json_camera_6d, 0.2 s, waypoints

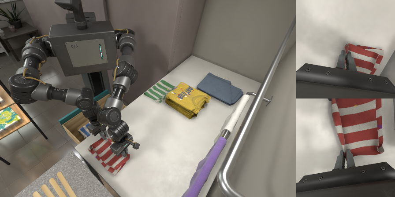R -248 220 905, 17 79 58, -62 55 -56, 8. L -125 295 840, 4 74 67, -62 54 -57, 7. Base. Camera 1649, 4 -70 -72
{"right": {"position": [-0.248, 0.220, 0.905], "rotation": [0.767, 0.268, -0.584, -0.620, 0.546, -0.564], "gripper": 0.008}, "left": {"position": [-0.125, 0.295, 0.840], "rotation": [0.783, 0.394, -0.481, -0.621, 0.543, -0.565], "gripper": 0.007}, "base": [0.000, 0.000, 0.000]}

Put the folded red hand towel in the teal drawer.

{"right": {"position": [-0.250, 0.224, 0.906], "rotation": [0.767, 0.272, -0.581, -0.621, 0.544, -0.565], "gripper": 0.008}, "left": {"position": [-0.126, 0.299, 0.841], "rotation": [0.783, 0.394, -0.482, -0.621, 0.543, -0.565], "gripper": 0.007}, "base": [0.000, 0.000, 0.000]}
